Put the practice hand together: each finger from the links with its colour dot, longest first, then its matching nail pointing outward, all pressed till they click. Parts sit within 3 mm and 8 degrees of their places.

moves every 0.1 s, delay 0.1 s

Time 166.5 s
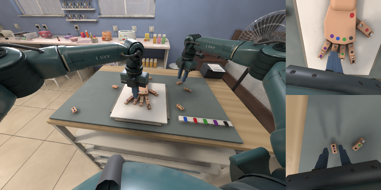C541 R560585384500600500543500410030e591527315 L492582342500600500595500468000e433525295 E486541

L501508504
L500511501
L500514500
L500518500
L500520500
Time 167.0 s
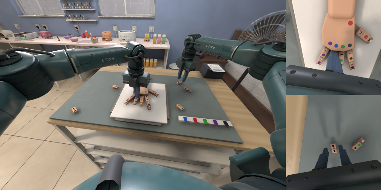C541 R560584384500600500543500410030e591527316 L493584345500600501595500468000e436527297 E486541

L500520500
hold
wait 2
R500503502 L500514500
R499505501500502501500 L500502500
R499509500 L498492496500500500530
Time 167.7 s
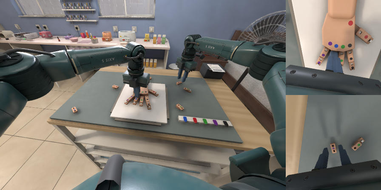C541 R560585384500600500543500410030e591527316 L493584345500600500595500468000e436527297 E486541

R499512499 L496484489
R499510499 L496484487
R500506500 L497492493
hold
L500500500
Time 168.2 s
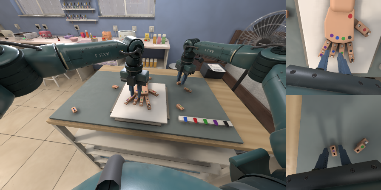C541 R560589383499600500541500409030e592529315 L491579341500600500595500468029e432523295 E486541

hold
hold
hold
R500500500500500500470
hold
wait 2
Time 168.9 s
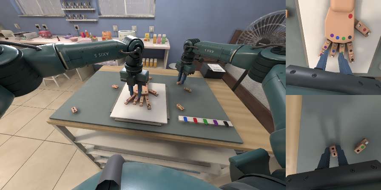C541 R560589384499600500541501409016e592529315 L491579341500600500595500468030e432523295 E486541

hold
hold
R500495500 L492499502
R500486500 L477498506
R496476498500499500500 L462496511
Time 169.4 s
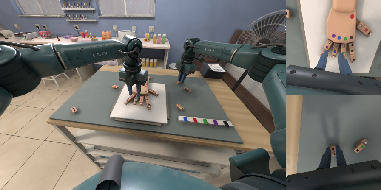C541 R560588383499600500541501409015e592529315 L489579341500600500595500468030e431523295 E486541

R490470494499497499500 L451496514
R477472486500495500500 L446495515
R461480477500493500500 L443495515
R451489470500492500500 L442495516
R446495468500490500500e491490502 L442495516
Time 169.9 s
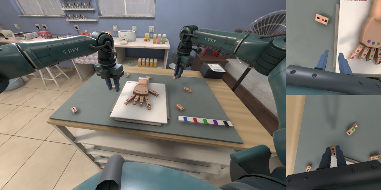C541 R547575376500600501549500413015e591523314 L461576349500600500595500468030e416524290 E486541

R446499467499489500500 L445495516
R446500467499489500500 L447495515
R446501467500489500500 L454496513
R445501467500489501500 L463496510
R445500467499489501500 L476498506
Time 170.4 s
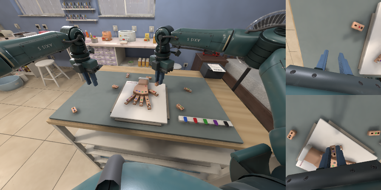C541 R518574357500600501566500425015e584519317 L433574356500600500595500468030e407524286 E486541

R446500467499489500500 L490499503
R446500467500489500500e463491506
R447500468500490501500e461493505
R453501471500492501500
R462506476500494500500
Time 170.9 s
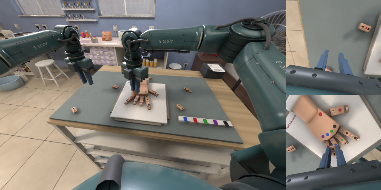C541 R489575339500600500579500439015e565516321 L429573357500600500595500468030e406525286 E486541

R474510484500496500500
R485514492 L500500500
R494513497500499501500
R499507499
hold
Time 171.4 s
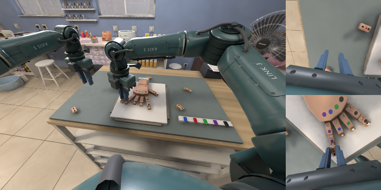C541 R479580333500600500582500443015e554518322 L429574357500600500595500468030e406525286 E486541

hold
hold
R500505500500499500500
R500510500
R500511500
R500508500
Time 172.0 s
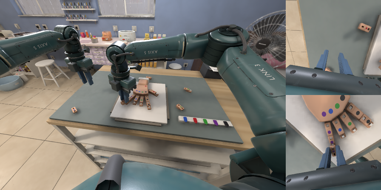C541 R480583333500600500583500444015e554519322 L429573357500600500595500468030e406525286 E486541

R500506500
R500504501
R500502501
R501502501
R501503501
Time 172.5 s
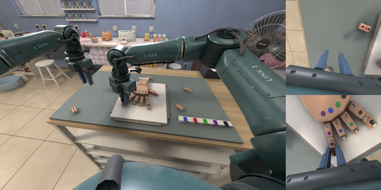C541 R480585333500600500583500444015e554520322 L429573357500600500595500468030e406525286 E486541

R500503500
R500502500
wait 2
R500508500499500500500
R500514500
R500517500
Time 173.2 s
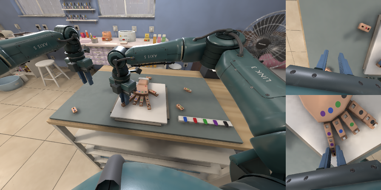C541 R479586334499600500583501444015e554521323 L429573357500600500595500468030e406525286 E486541

R500519500498500500500
hold
hold
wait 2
R500512500500499499500
R500507500
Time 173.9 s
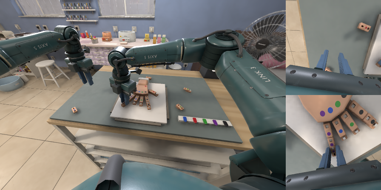C541 R479586334499600500583501444015e554522323 L429573357500600500595500468030e406525287 E486541

R500505500
hold
hold
hold
R500505500500500499510
R500505500500500499507
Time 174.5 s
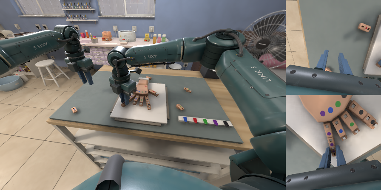C541 R480586334499600500583500444015e554521323 L429573357500600500595500468030e406525286 E486541

hold
hold
R500498500
R500488500
R500476500
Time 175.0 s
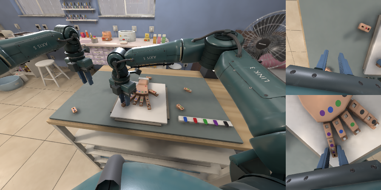C541 R480587333500600500583500444022e553521323 L429573357500600500595500468030e406525286 E486541

R500470500
R500471500500500501508
R500473500
R500476499
R500486500
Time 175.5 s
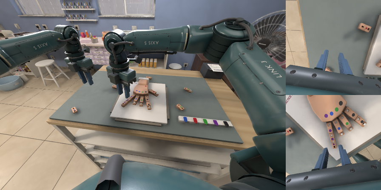C541 R480573333499600500583501444030e554515321 L429573357500600500595500468030e406525286 E486541

R500496500
hold
hold
B500500499
B500501494
B500502485
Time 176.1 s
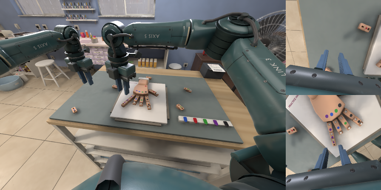C541 R480569333500600500583501444030e554514320 L429573357500600500595500468030e406525286 E486541

B500504475
B499506465
B499508454
B499509445
R500500500 B500510438
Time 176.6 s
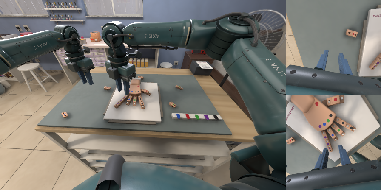C541 R480569333500600500583500444030e555514320 L429573357500600500595500468030e406525286 E486541

B500511432
B499512427
B499512424
B499512422
B500513421
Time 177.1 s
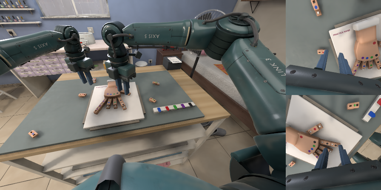C541 R480569333499600500583501444030e554514320 L429573357500600500595500468030e406525286 E486541

B500513422
B499512424
B499511428
B499511433
B500510440
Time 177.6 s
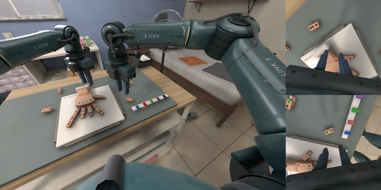C541 R480569333499600500583501444030e554514320 L429573357500600500595500468030e406525286 E486541

B500508447
B499507455
B499506465
B500504476
B500502486
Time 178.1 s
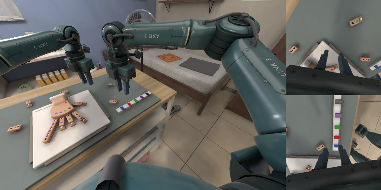C541 R480569333499600500583501444030e554514320 L429573357500600500595500468030e406525286 E486541

hold
hold
hold
hold
hold
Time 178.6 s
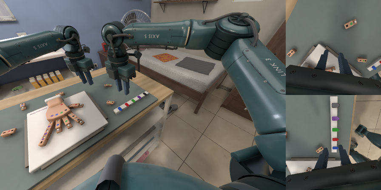C541 R480569333500600500583500444030e554514320 L429573357500600500595500468030e406525286 E486541

E505499
E526496
E558493
E591489
E616486
E625485
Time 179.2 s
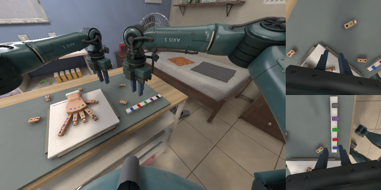C539 R500570335500600500570501429030e571514308 L455574369500600500587500450030e419525303 E498539

E616486
E590489
E554493
hold
hold
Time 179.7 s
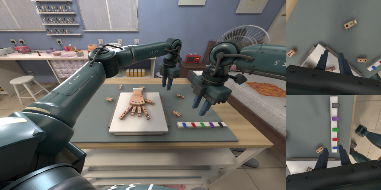C535 R557571319500600500522501402030e603516258 L536576371500600500548500412030e471527334 E530536

hold
hold
hold
hold
R507505497 L489501510500484500500
R514510494 L478502519500467500500
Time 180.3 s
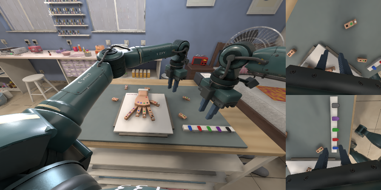C535 R560572317500600501519501402030e604516255 L541576370500600500547500412030e475527335 E531535

R516511493 L474502522500460500500
R515509494 L476501520500457500500
R509506496 L479501519500457500500
L480502518500457500500
L480502517500456500500
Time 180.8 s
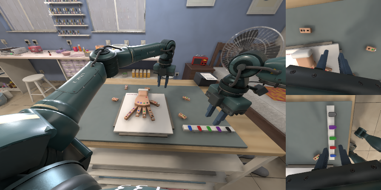C535 R567576314500600501519501402030e609518251 L528577381500600500595500470030e468527337 E531535

L481502516500456500500
L481501516500457500500
L480502516500457500500
L480502517500456500500
L480502517500456500500
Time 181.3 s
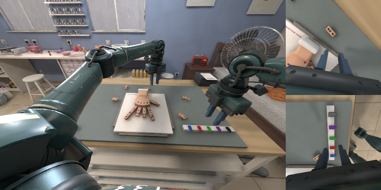C535 R567576314500600500519501402030e609518251 L517578390500600500587500550030e464528338 E531535

L480505518500457500500
L480510518500458500500
L484518514500461500500
L489522509500467500500
L494514505500481500500
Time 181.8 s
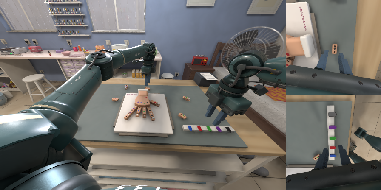C535 R567576314500600500519501402030e609518251 L507583398500600500527500596030e463531338 E531535

L498505502
hold
hold
L501505500
L501510500
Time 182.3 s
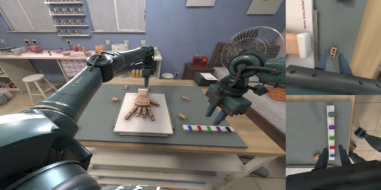C535 R567576314500600500519501402030e609518251 L506586399500600500517500599030e462533338 E531535

L500514500500501499500
L500514500
L500509500500500500500
hold
hold
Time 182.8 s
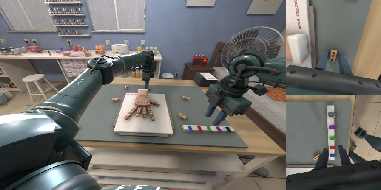C535 R567576314500600500519500402030e609518251 L506592399500600500517500598030e462535339 E531535

hold
L500500500500500500470
hold
hold
hold
hold
